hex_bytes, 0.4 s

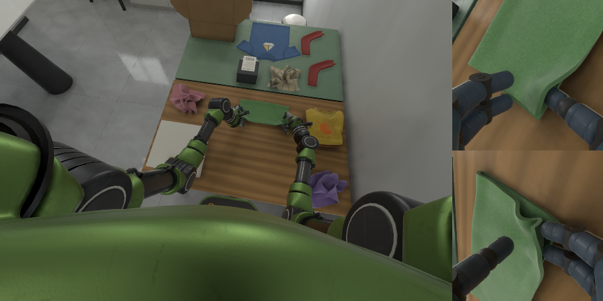R 316 833 484, -8 77 64, 20 64 -74, 24, tips 0 -21 145, 12 20 146, -12 20 146. L 82 834 526, 40 69 60, 31 52 -80, 25, tips 0 21 146, 12 -20 147, -12 -20 147. Base. Camera 871, 0 93 36, 100 0 0

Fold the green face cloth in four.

7EF870705800800800CEE8008008008008008008008008007BB8476F9800800800CDB800800800800800800800800800800800800
